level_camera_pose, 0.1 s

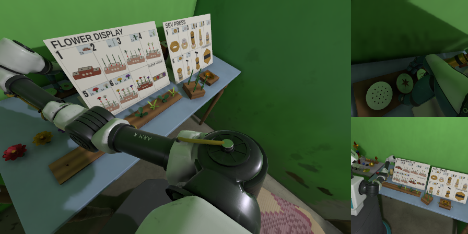R -423 455 458, 0 100 3, -2 -3 100, 62, tips 15 8 125, 24 85 125, 6 85 125, -10 40 66, -21 39 60. Base. Head -56 47. Camera 490, 14 80 59, 98 -17 0
R394614365500600503498497600062t500500500i500500500m500500500r500500500l500500500 B500500500 E500500

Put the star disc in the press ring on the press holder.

R394615364500600503498497600062r501500500l501500500
